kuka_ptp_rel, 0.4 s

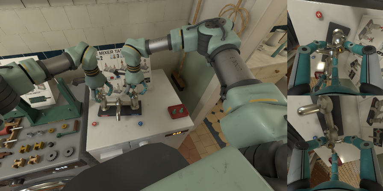R joints 100 30 -112 94 -108 86 -83, 531 -159 1002, 0 0 -100, 48 -88 0, 54, tips 0 -35 146, 31 17 146, -31 16 146. L joints 90 9 -97 70 -119 100 57, 572 16 1002, 0 0 -100, 89 46 0, 54, tips 0 35 146, 30 -17 147, -30 -18 146. Torso joints 451. Base. Head -22 49. Camera 100 -31 1484, 61 -25 -75, -38 -93 0

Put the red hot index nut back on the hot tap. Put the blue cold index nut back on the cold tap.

R: PTP_REL {A1 4.67, A2 0.67, A3 0.80, A4 1.94, A5 2.30, A6 3.70, A7 -2.59}
R: GRIP(60.2)
R: SET_thumb({thumb_x 0.0, thumb_y -1.8, thumb_z 0.0})
R: SET_index({index_x 0.6, index_y 2.0, index_z 0.1})
R: SET_middle({middle_x -0.1, middle_y 1.7, middle_z 0.0})
L: PTP_REL {A1 4.18, A2 1.32, A3 0.54, A4 2.28, A5 1.73, A6 3.37, A7 -0.35}
L: GRIP(59.7)
L: SET_index({index_x 2.6, index_y -2.0, index_z 0.1})
L: SET_middle({middle_x -0.9, middle_y -1.1, middle_z 0.1})
